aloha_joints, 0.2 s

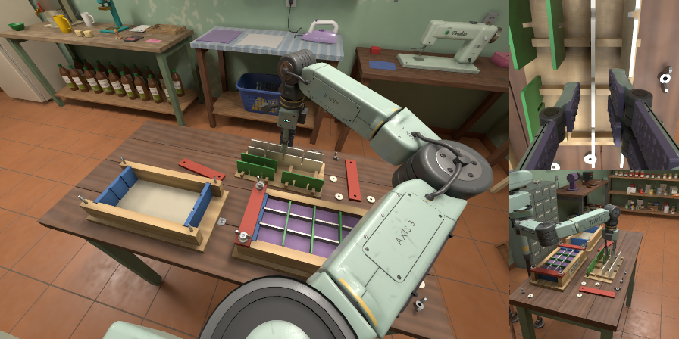R joints 41 99 -81 94 -81 98 -34, 755 59 109, 0 0 -100, 100 -5 0, 26. Torso joints 618. Base. Camera 232 21 546, 65 18 -74, 27 -96 0
[0.717, 1.721, -1.409, 1.633, -1.412, 1.718, -0.585, 0.22, 0.618, 0.000, 0.000, 0.000]

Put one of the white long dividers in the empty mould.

[0.717, 1.721, -1.409, 1.632, -1.410, 1.719, -0.586, 0.22, 0.618, 0.000, 0.000, 0.000]
